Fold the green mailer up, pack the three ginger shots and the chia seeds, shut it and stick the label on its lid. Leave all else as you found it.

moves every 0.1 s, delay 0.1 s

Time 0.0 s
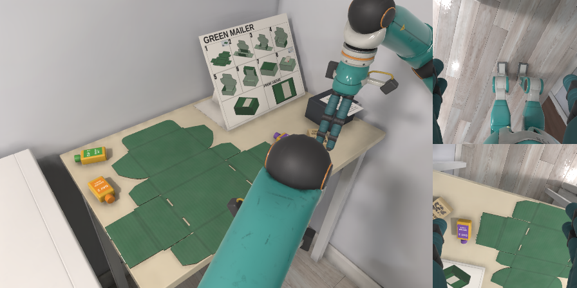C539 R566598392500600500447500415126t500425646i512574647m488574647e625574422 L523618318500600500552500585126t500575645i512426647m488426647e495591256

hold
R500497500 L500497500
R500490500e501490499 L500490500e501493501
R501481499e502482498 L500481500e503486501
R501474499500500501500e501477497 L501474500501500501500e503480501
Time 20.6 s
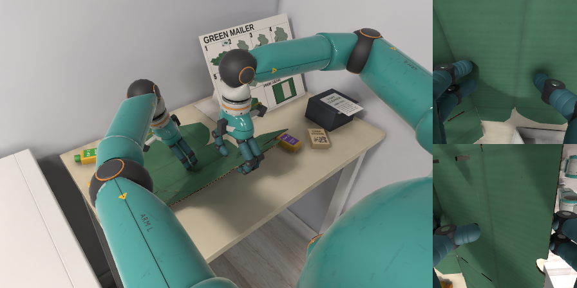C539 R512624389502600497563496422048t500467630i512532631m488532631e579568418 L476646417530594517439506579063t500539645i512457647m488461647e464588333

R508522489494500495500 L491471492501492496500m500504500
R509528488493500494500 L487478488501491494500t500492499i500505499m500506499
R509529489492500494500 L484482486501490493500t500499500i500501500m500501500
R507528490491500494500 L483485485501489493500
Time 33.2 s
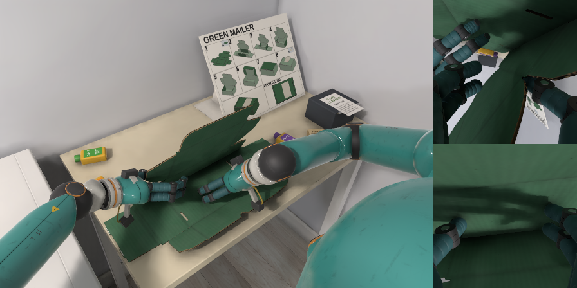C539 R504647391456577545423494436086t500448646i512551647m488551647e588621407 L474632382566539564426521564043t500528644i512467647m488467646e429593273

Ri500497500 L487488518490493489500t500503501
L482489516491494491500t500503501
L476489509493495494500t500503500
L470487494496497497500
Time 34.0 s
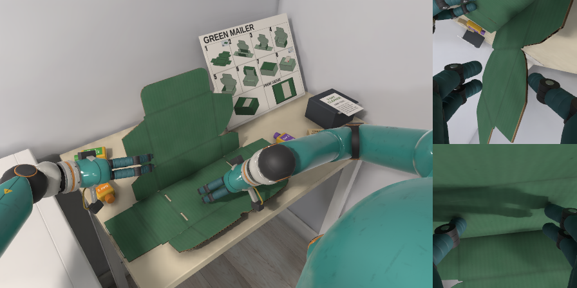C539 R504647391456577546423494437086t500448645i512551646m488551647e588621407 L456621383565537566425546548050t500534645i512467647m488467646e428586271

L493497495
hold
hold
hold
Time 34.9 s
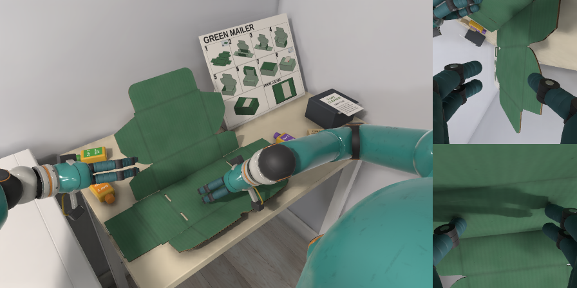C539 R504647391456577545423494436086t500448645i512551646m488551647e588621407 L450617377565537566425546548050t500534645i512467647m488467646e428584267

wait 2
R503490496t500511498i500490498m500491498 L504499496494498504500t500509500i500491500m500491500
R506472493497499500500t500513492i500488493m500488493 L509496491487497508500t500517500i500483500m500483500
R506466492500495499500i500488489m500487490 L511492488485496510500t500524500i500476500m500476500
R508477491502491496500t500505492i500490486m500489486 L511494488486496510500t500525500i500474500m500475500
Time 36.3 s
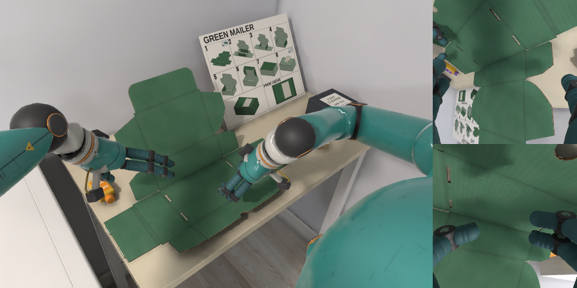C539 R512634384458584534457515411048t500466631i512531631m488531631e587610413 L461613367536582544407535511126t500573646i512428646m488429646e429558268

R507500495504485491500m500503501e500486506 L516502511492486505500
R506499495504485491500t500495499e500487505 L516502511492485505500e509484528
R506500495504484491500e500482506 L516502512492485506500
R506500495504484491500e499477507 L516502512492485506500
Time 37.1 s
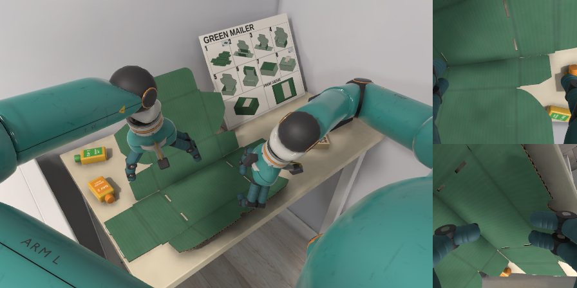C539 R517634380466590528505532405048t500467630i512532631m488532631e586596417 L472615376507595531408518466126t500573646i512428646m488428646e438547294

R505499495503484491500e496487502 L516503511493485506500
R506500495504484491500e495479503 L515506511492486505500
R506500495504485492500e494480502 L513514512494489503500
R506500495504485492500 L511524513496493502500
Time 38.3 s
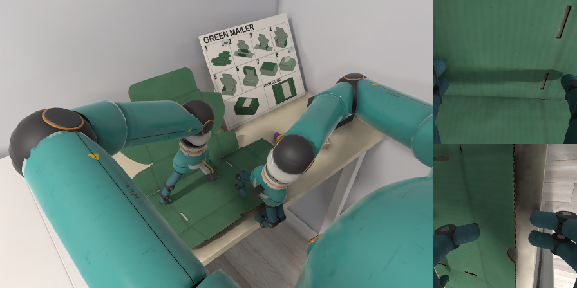C539 R523646375479594527559534427048t500467630i512532631m488532631e582594417 L483645389488598513422499437126t500573646i512428646m488428646e453560324

L500509499e502501502
Li500501501
hold
R500500501
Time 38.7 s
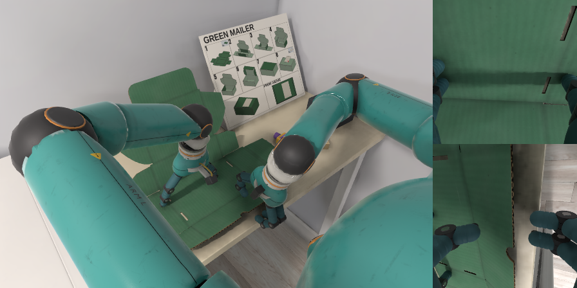C539 R523646374479594527559534427048t500467630i512532631m488532631e582594417 L483647389490598515422501437126t500573646i512427646m488428646e453559323

Li500501501
hold
hold
R499500502 Li500501501
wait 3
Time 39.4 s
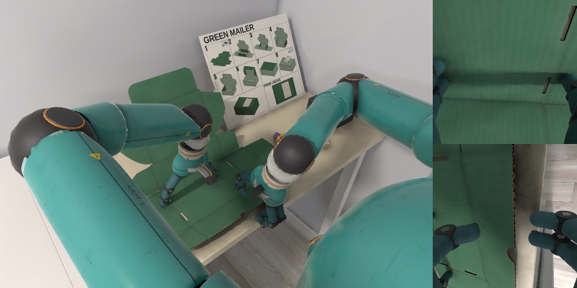C539 R523646375479594527559534427048t500467630i512532631m488532631e582594417 L483647389490598515422501437126t500573645i512428647m488428646e453559323

R496504507 L500510499e506499505
R491508513 L500511499e510493507
R487506514 Lt500499500
R486501514
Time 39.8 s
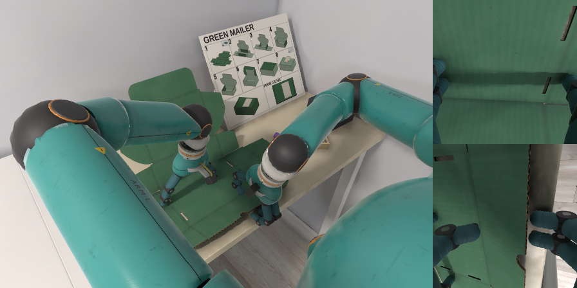C539 R520648378479594527559534427048t500467630i512532631m488532631e583594417 L483647389490598515422502437126t500574645i512428647m488428646e454557324

R489491513499500502500
R494483512498500503500
R495480513497500505500e515484506 L500511499
R494481516496500506500
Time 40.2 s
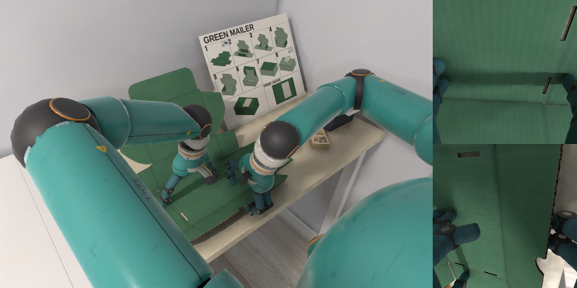C539 R517645382477594526558534426049t500467630i512533631m488533631e585591418 L483647389490598515422502437126t500574645i512428647m488428646e455556324

R493484519495500505500m500498499 Lt500498501i500501500
R491487521496500505500i500497499
R489491522497500503500m500495498
R488495523i500496499 Li500502501
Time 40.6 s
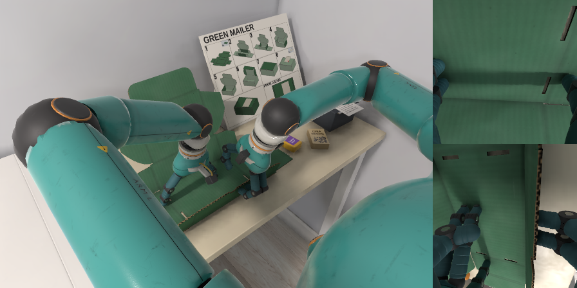C539 R513637390469593519555534424051t500467630i512534631m488535632e592586420 L483647389490598515423501437126t500574645i512427646m488428646e455556324

R486500523500500501500m500494498 L500511498498501501500
R486504522i500495499m500495498
R485508521m500495498 Lt500498501
R486511518i500494498
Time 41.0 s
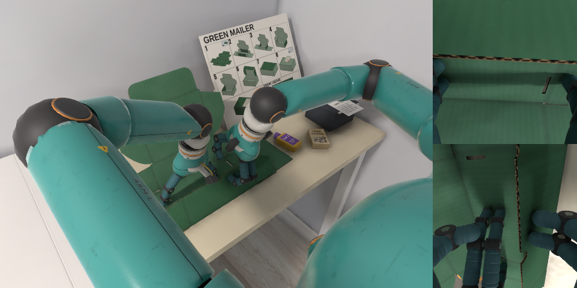C539 R507637398468593519555534424049t500467630i512534631m488531630e593586420 L483647389490598515423501437126t500574645i512427646m488428646e455556324

R492509512m500501501
Ri500494499m500503502
Ri500492500 Li500503501
hold
Ri500491500m500502501
Ri500490500 Li500503502
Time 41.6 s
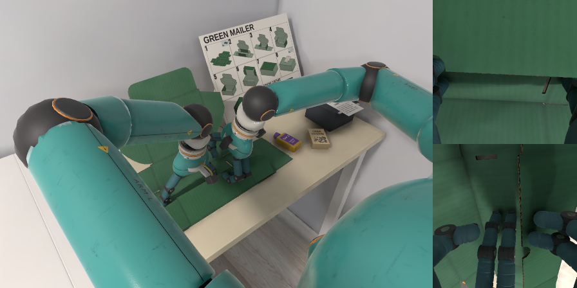C539 R505639401469593518555534424050t500467630i512535630m488532631e591587419 L483647389490598515423501436126t500573645i512427646m488428646e455556324

R498504504i500489500m500502501
Rm500502501
Ri500489500m500501500
R499503503i500489500m500500499
R505498494i500488500 Lt500497501
R512493484m500499500e505493501 Li500504501
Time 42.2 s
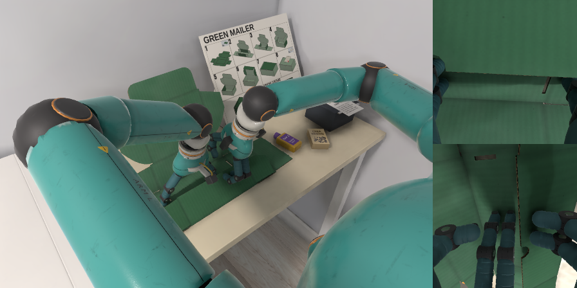C539 R505639401469593518555533424049t500467630i512533630m488533631e591587419 L483647389490598515423501436126t500573645i512427647m488428646e455556324

R517495477
R518501475500499499500i500498500
R516509474501500497500i500501501
R513512476502500496500i500503501 Li500504502
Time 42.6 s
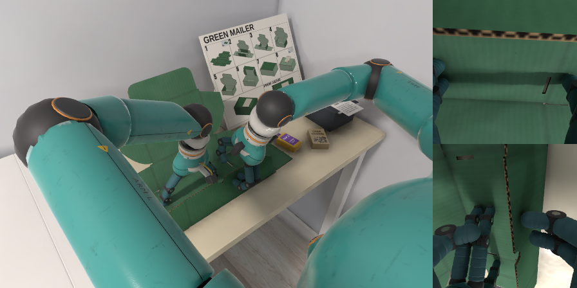C539 R510637394468593519555534424044t500467630i512523630m488532631e593586420 L483647389490598515423501436126t500574645i512428646m488428646e455556324

R508509485i500506501
Ri500507500
R500501500500500500500i500506500
Lt500497502
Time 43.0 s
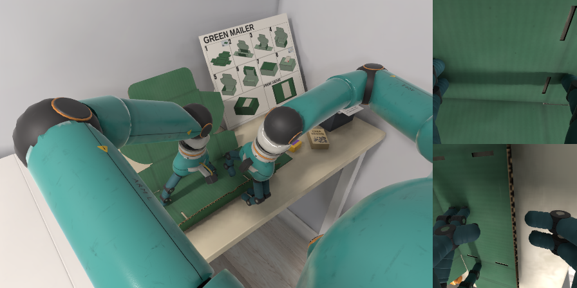C539 R516640386471594521556534425047t500467630i512528631m488532631e591588419 L483647389490598515423501436126t500573645i512427646m488428646e455556324

Li500505502
R501500503499500500500t500499502i500505505m500504505
R506500510494499501500t500495510i500509514m500509514
R511499517489497502500t500483515i500516514m500516514
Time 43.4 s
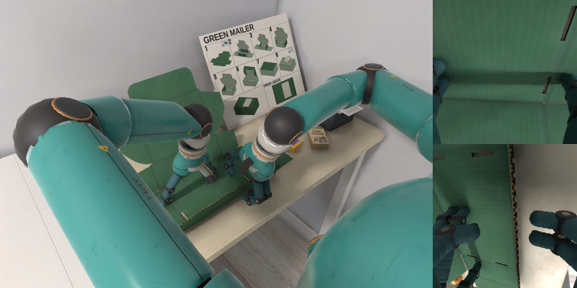C539 R516640386471594521556534425050t500466630i512533632m488533632e591588419 L483647390490598515423501436126t500573646i512428647m488428646e455556324

R514499520486497503500 Lt500497501
R514498521486497504500t500489506i500508503m500508503
R514498522486497504500i500503501m500503501 Lt500497500
R515498522486497504500e536489494
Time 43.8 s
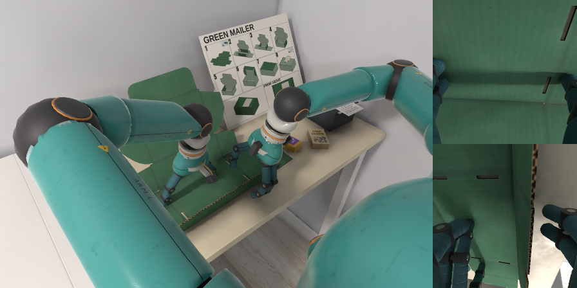C539 R521640393467595502558522422082t500450646i512549646m488549646e609586420 L483647390490598515423501436126t500573646i512428647m488428646e455556324

R515499521486497503500e530489494
R514499521486497503500 Lt500496501
R514501521486497504500
R515505521487497504500
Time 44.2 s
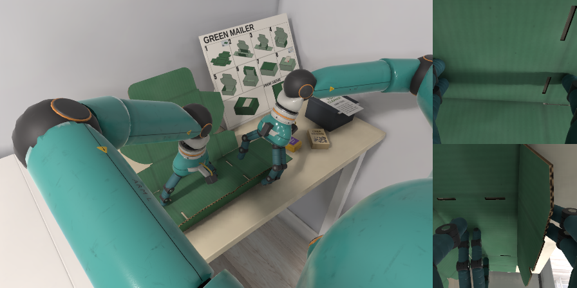C539 R527639401464592484561510421084t500449645i512550646m488550646e622582418 L483647389490598515423502436126t500574645i512427647m488428646e455556324

R516514519492498502500
R515520518497499501500 Lt500496502i500506502
R504515517
R491505517
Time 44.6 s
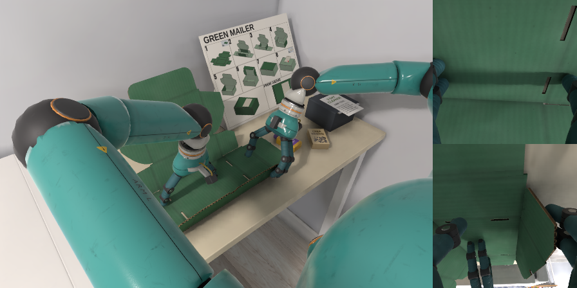C539 R534643410461587468563500423084t500449645i512550646m488550646e629583415 L483647389490598515423502436126t500574645i512427647m488428646e455556324

R483501516
R481500516 Lt500495502
R480500511m500497501
R478500506m500496501
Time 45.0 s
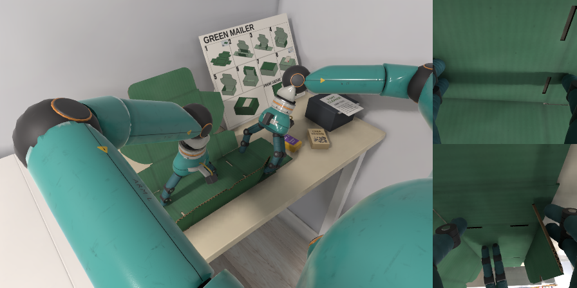C539 R528644416461586468564500423086t500449645i512550646m488553646e622587417 L483647390490598515423501436126t500574645i512428646m488428646e455556324

R477501500502500498500m500495501
R477502495503500496500m500494501 Li500506502
R479503489505501493500
R481504485507501491500m500495500
